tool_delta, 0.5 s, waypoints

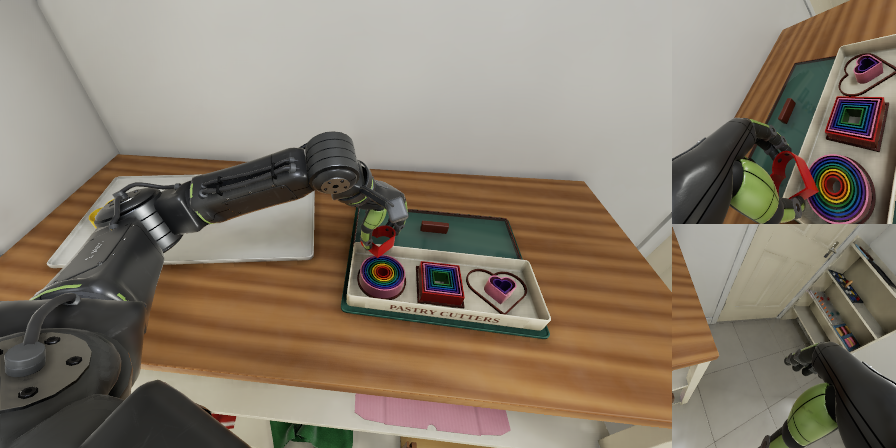R 572 252 -55, 0 100 1, 86 -1 52, 96, tips 15 -12 123, 21 106 124, 4 106 125, -13 107 122, -28 104 102. L 84 422 406, 0 100 0, -76 0 -65, 49, tips 15 -14 124, 24 -79 125, 6 -78 126, -10 -43 56, -22 -42 51. Base. Head 30 44. Camera 522, 0 69 72, 100 0 0

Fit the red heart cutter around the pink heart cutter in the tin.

R500500500500500500500 L668384502500500508485t501487499i500507500m500506499r500500500l501500500 E501500
